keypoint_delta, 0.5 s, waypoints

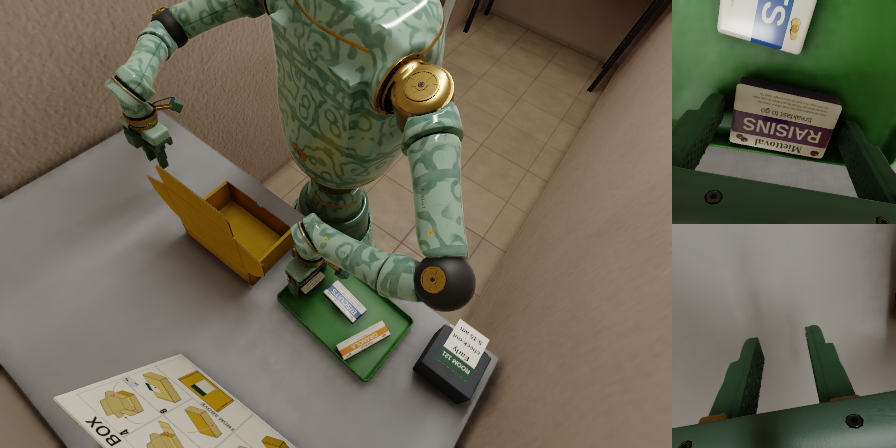R -389 741 652, -3 100 -4, 82 1 -57, 34. L 12 855 390, 0 100 0, -69 0 -72, 88. Base. Camera 876, 8 84 54, 100 -9 0

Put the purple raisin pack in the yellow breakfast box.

R500500500 L501502500502500503495500497 B500500500
